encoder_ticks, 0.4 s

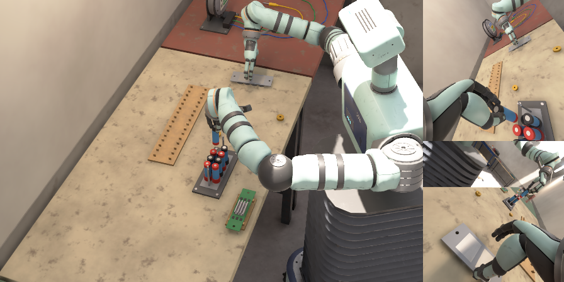R joints -12 58 38 90 142 -126 -36, 280 -543 51, 0 2 -100, 40 92 2, 66, tips 13 0 105, 17 79 106, 3 79 105. L joints 99 19 -73 77 109 -65 19, 469 -166 165, -1 3 -100, -23 97 3, 14, tips 13 -24 104, 18 -51 105, 3 -50 105. Torso joints 246. Base. Camera 625 1115 1422, -8 -70 -71, -99 16 -5
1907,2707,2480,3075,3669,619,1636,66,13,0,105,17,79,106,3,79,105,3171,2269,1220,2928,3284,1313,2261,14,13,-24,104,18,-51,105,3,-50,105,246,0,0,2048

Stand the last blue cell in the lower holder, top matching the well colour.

1909,2695,2478,3077,3643,619,1622,66,13,0,105,17,79,105,3,79,105,3171,2269,1220,2928,3284,1313,2262,0,14,-37,100,17,-42,102,3,-46,103,246,0,0,2048
